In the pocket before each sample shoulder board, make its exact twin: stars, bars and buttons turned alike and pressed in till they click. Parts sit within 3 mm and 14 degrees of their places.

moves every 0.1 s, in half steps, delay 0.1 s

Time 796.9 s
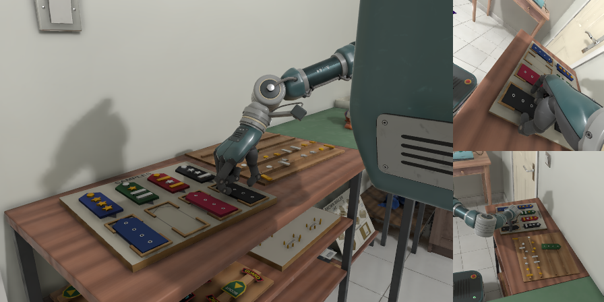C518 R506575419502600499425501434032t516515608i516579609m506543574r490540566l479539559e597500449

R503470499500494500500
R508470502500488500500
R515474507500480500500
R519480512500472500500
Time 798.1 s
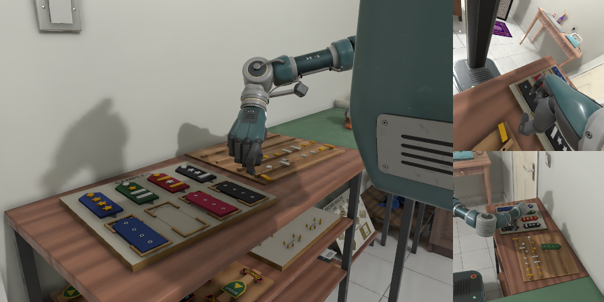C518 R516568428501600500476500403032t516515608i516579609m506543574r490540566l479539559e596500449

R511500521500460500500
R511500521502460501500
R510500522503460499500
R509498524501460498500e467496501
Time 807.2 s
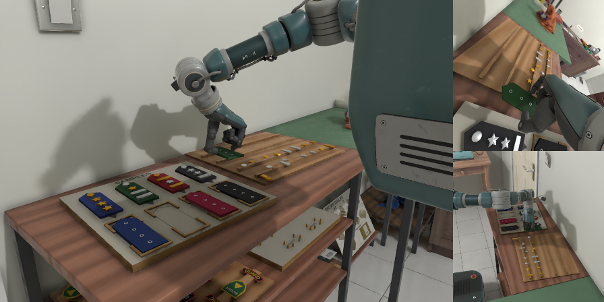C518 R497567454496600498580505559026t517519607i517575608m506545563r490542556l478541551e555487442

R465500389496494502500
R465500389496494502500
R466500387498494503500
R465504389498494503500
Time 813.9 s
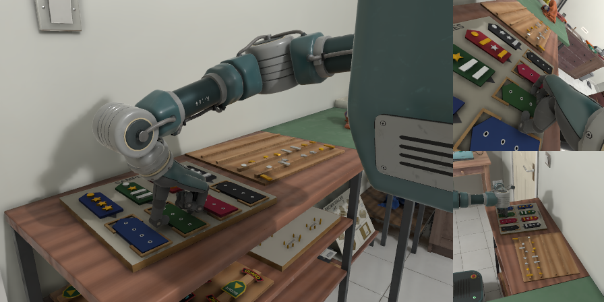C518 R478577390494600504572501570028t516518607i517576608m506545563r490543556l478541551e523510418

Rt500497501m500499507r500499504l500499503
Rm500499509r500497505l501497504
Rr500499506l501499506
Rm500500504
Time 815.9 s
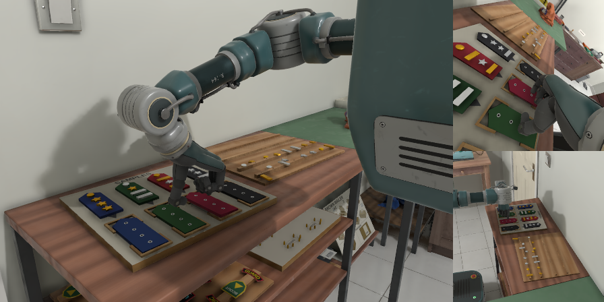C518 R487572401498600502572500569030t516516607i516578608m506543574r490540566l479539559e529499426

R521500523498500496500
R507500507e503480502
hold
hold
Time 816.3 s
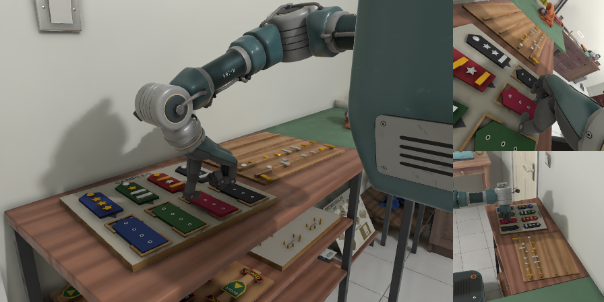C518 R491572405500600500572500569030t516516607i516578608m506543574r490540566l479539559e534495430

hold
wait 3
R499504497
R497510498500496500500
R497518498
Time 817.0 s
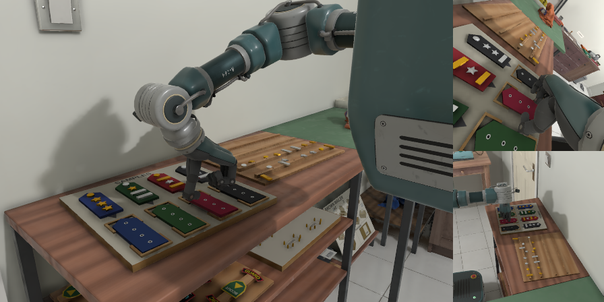C518 R491572405500600500572500569030t516516607i516578608m506543574r490540566l479539559e533494430

R499520497
R499518497
R499512497
R501506498
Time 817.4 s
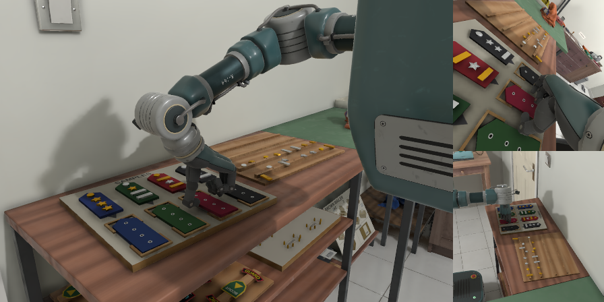C518 R490577405500600500571500570030t516516607i516578608m506543574r490540566l479539559e532497429

hold
hold
hold
R501500498500502500500t500504499i500495500
R501500498500504500500
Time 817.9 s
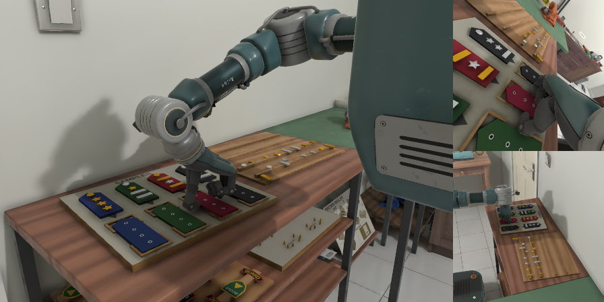C518 R490577405500600500571500570030t516516607i516578608m506543574r490540566l479539559e533497429

R501498498500504500500t501505500i501495500
Rt500501500i500499500
Rt500503499i501496498m500500499
Rt500507498i501492497m500500497r500500497l500500498
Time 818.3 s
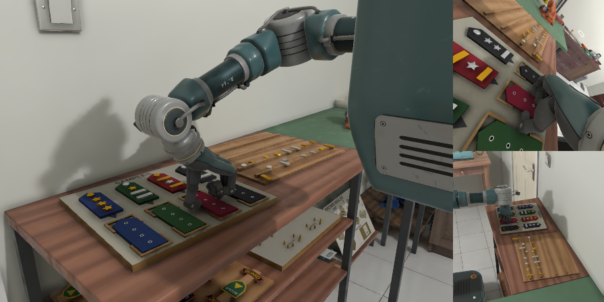C518 R491577405500600500573500569026t516518607i516575608m506543574r490540566l479539559e533497429

Rt501510497i502490496l501500497
Rm500500497
Ri502489496m500500497r500500497l501501497
Rm500500497
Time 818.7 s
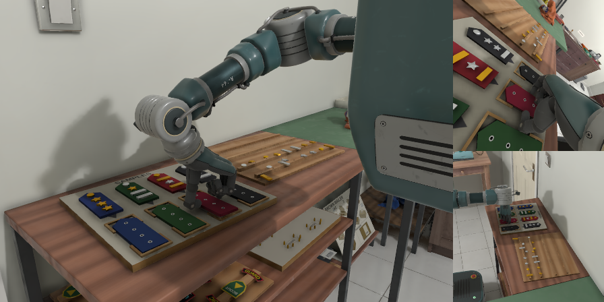C518 R491577405500600500573500569025t516519607i517575608m506543571r490540563l479539557e533497429

Rm500500497r500500497l500500498
R499496497500500507500m500500497r500500497l500500498
R499490497499500513500
R498490499493500515500m500500497r499501497l500501498
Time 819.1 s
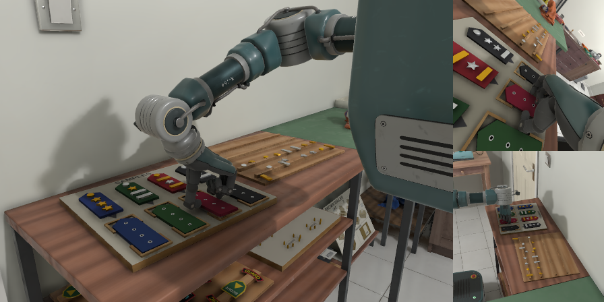C518 R491577405498600500573501569025t517519607i517575608m506543567r491540560l479540554e533497430

R498494499491500511500
R500502500494500506500
R501506498t499509497m500501498r500501499l500501499
R502506497
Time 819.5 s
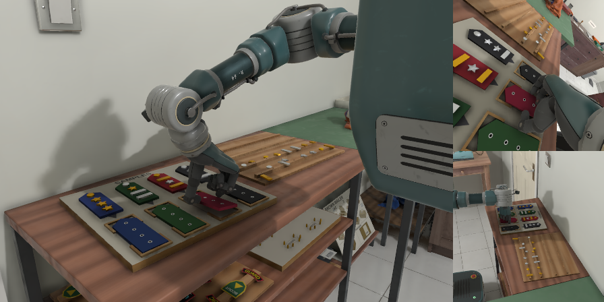C518 R490576405490599495572510568025t517519607i517575608m506543564r490541557l479541552e537496433

R504504498501500498500
R504502498506500494500m500501499r500502499
R503504495511500490500
R499504494512500488500
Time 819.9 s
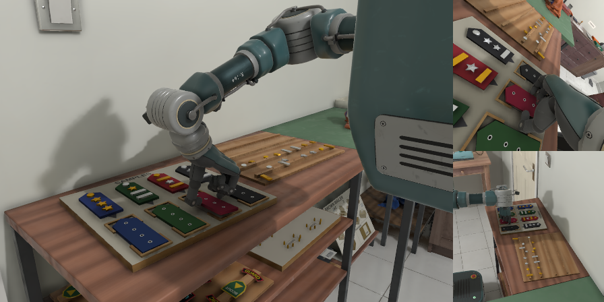C518 R491576405491600497572508569026t517519607i517575608m506545563r490542556l478541551e537496432

R499504494508500491500
hold
R498502499501500498500
hold
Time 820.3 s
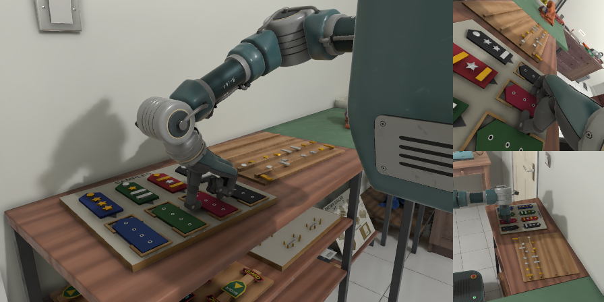C518 R491577405498600503573500569026t517519607i517575608m506545562r490543556l478541551e533497429

hold
hold
R499500497t500505499i501494499
Rt499500500i500499500
Rt499499500i500501500
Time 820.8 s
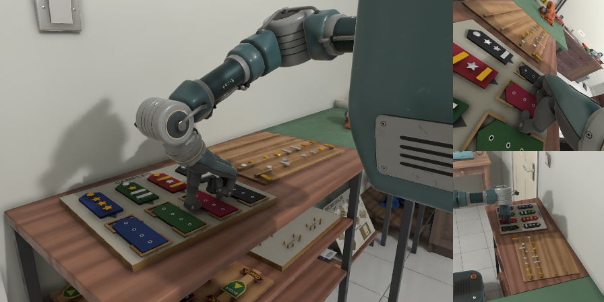C518 R491577405498600503573499569026t517519607i517575608m506545562r490543556l478541551e532497429

Rt499498500i500502500
Rt500497501i499503500
Ri499503501
R501498498t500498501m500499505r500499502l501498502
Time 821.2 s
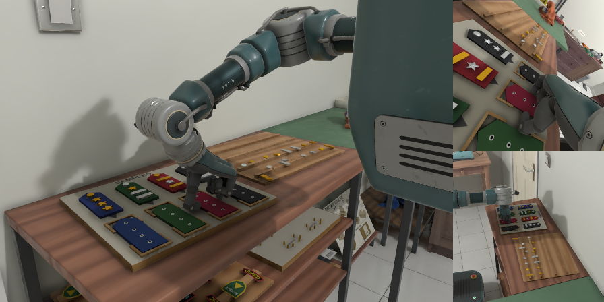C518 R491577405498600503573500569030t516517608i516577608m506545562r490543556l478541551e532497429

Rm500499506r500498506l500498505
Rm500500506r500498504l501498505
Rm500500506r500497504l500499503
Rm500500505r500498504l500500502
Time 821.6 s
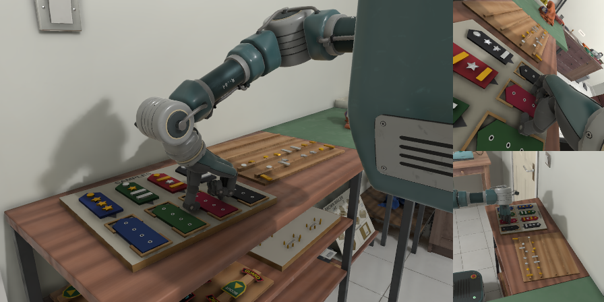C518 R491577405498600503573500569032t516515608i516579609m506544569r490541561l479539556e532497429

Rm500499504l500500502
R499498497
R499496497m500500501r500500502l501500502
R499490497m500500501r500501501
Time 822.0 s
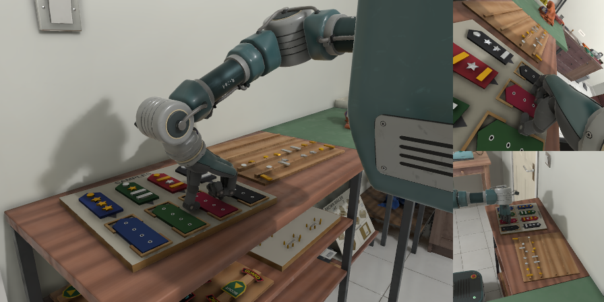C518 R491577405498600503573500569031t516515608i516579609m506543573r490539564l478539558e532497429

R502484497r500501501
R501478498r500501501l500500501
R501476498
R499480497
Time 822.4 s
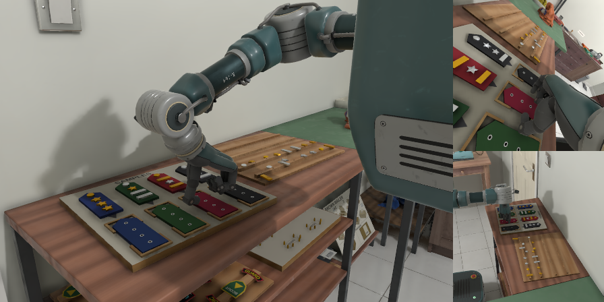C518 R491574405498600503573500569031t516515608i516579609m506544574r490540566l479539559e533495429

hold
hold
hold
hold
R505500508t500502498i500498499
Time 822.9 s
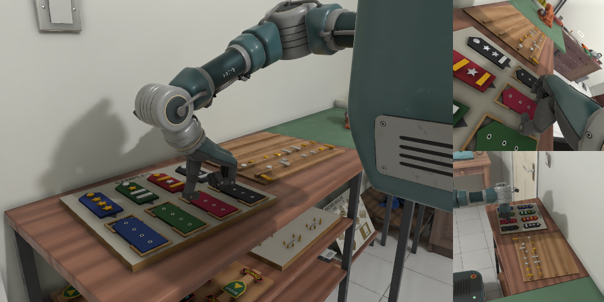C518 R491572405498600503573500569031t516515608i516579609m506544574r490540566l479539560e533494430

R509500520t500504498i500496499
R517500541
R524502560t501505500i501495500
R533502579498500499500t500502500i500498499e544466527
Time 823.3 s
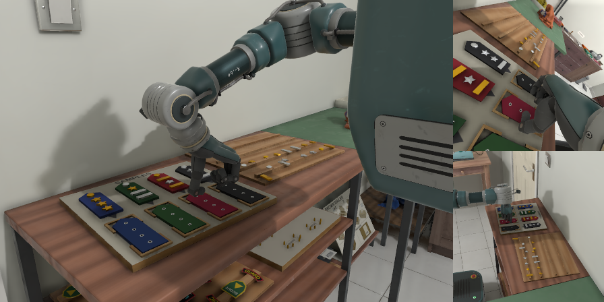C518 R493572411498600503573500569026t516519606i516575608m506544574r490540566l479539560e536493432

R538502594t501505499i501495498m500500498r500500498l500500498e556464532
R540500600t500502500i500498500m501500500r499500500l501500500e560478532
R540502602499500497500t500501500i500497500m500500499e563492532
R540502602t500498500i500501501m500500501r500500501l500500501e565492528
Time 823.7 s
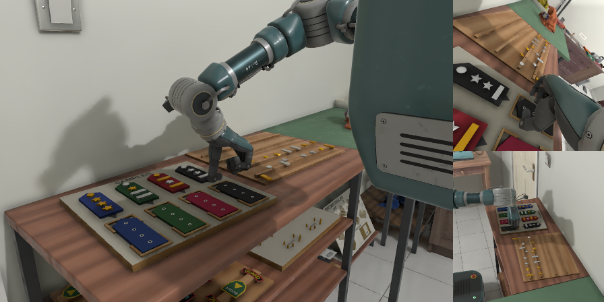C518 R501573431499600502573500569020t516523606i517571607m507544573r490540565l479539559e548488439

R538500599498500499500t500499500e566502526
R536502590e559510522
R532502578t500501500
R523500559
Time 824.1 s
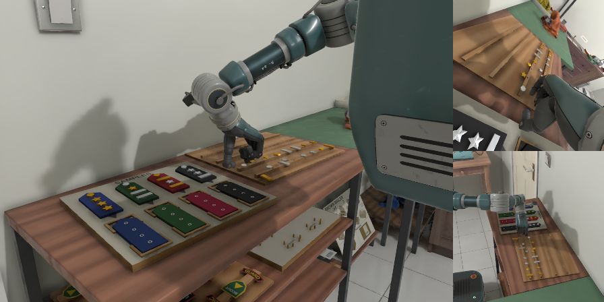C518 R509573452500600500573500569021t516522606i517572608m506544574r490540566l479539560e561488444

R515498537
R507500516
R502500504
hold
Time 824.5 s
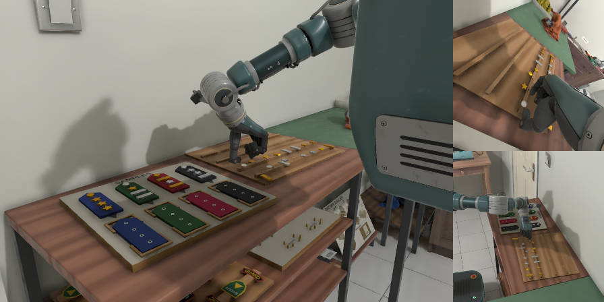C518 R511574459500600500573500569020t516523606i517572608m506544574r490540566l479539560e566488446

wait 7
R499498494
hold
R499498497
hold
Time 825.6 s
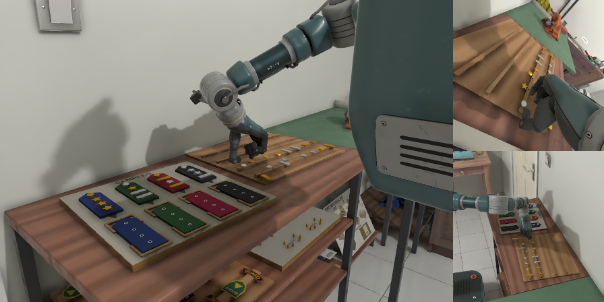C518 R511573459500600501573500569020t516523606i517572608m506544574r490540566l479539560e566488446

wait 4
R501510498498500499500t501505500i500495500
R500520500
R499522497i501495500
R499512497i500495500
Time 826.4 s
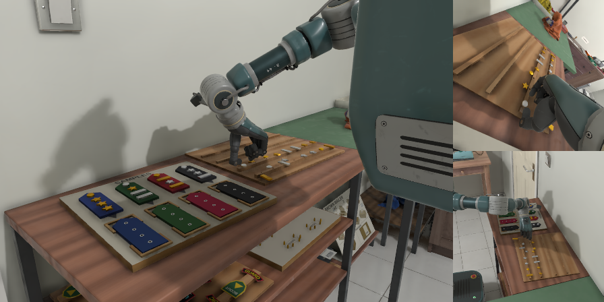C518 R511576459500600500573500569015t517526606i517568608m506544574r490540566l479539560e565489446

R500506496t500501500i500495500
Rt500501500i500495500
Rt500503500i500495500
Rt500504500i500495500
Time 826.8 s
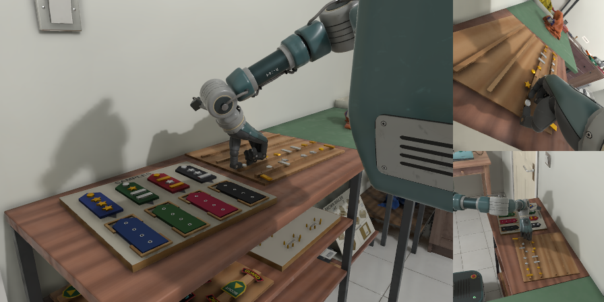C518 R511578459500600500573500569010t517528606i518562608m506544574r490540566l479539560e565490446

Rt500504500i500495500
Rt500504500i500495500
Rt500503500i500495500
Rt500500499i500499499
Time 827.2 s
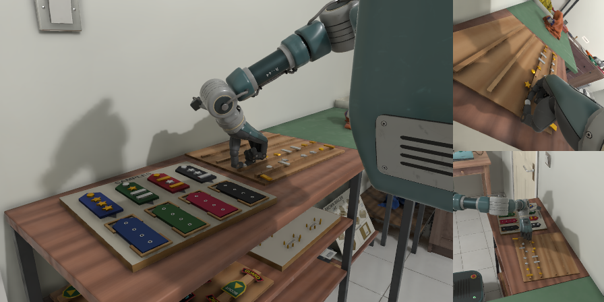C518 R511577459500600500573500569004t517532607i518558608m506544574r490540566l479539560e565490446

R499500497t501502498i501497498m500500498r500500498l500500498
Rm500500497r500500497l501500497
Rt501504498i501496498m500500497
Rt500503499m500500497r500500497l501501497
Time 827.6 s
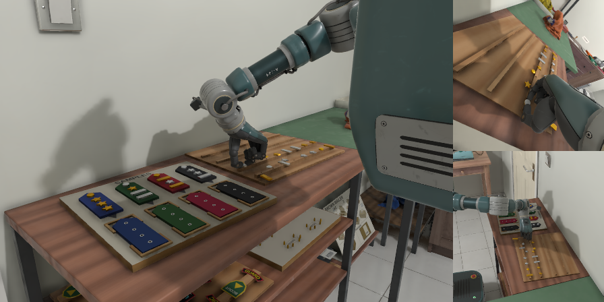C518 R511577459500600500573500569003t518533606i519558608m506544572r490540564l479539557e565490446

Rm500500497
Ri501495498m500500497r500501498
hold
hold
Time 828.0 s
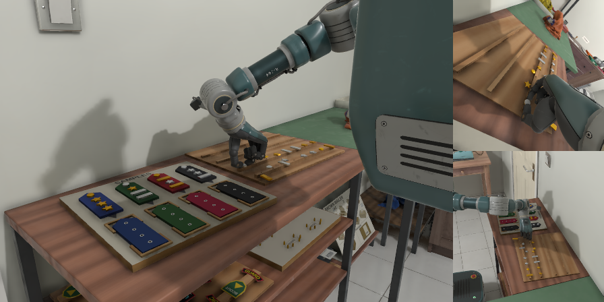C518 R511577459500600500573500569003t518533606i519558608m506544568r490541561l479540555e565490446

R501496498
R501492498
R498484496t500503498m500500499r499501499l500500499
R496478491
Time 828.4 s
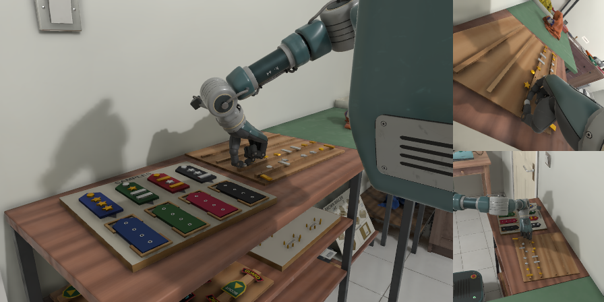C518 R511576459500600500573500569003t518533607i519558608m506544568r490541561l479540555e565490446

R493474477500502500500t500505497i500494497m500501498r500501498l500501498
R488476462500504500500
R477482441501504498500i501493496m500500497r500501497l500501498
R472490424501506498500
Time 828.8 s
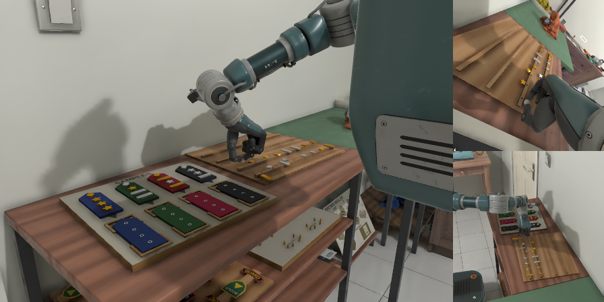C518 R510572454500600500574500568003t517533607i518558608m506545566r490542559l479541553e564488445

R467498412500506500500
R467504409500506500500t501505497m500501499r500501498l500501499
R470508416500506500500
R475508426500506500500
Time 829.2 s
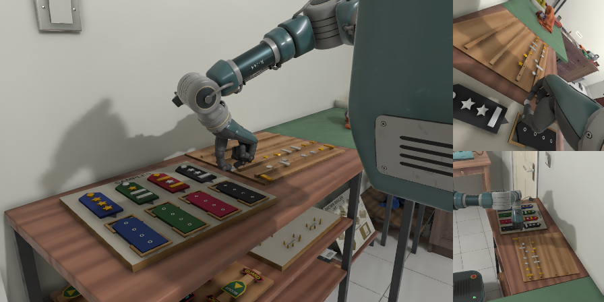C518 R503572437500600500576499565003t518533607i518558608m506544563r490543557l478542551e554489442

R481508444
R486506461500502500500
R493504481500502500500
hold
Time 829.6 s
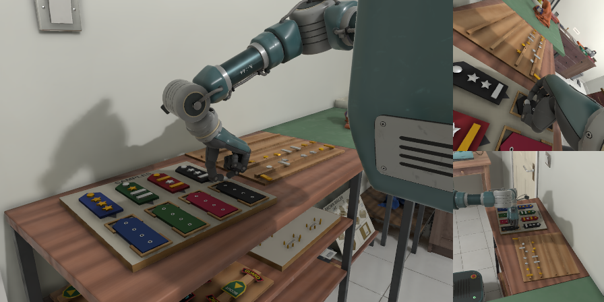C518 R499573426500600500578499563003t518533607i518558608m506545563r490543556l478542551e547492439

hold
hold
R500498496
hold
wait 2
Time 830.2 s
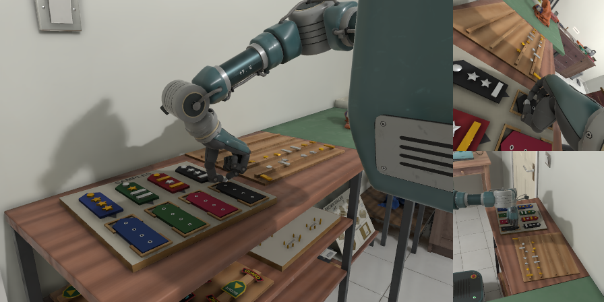C518 R499573426500600500578500562003t518533607i518558608m506545563r490543556l478542551e546492438

R501504498
R502508497
R502510497
R500508496
R499506497
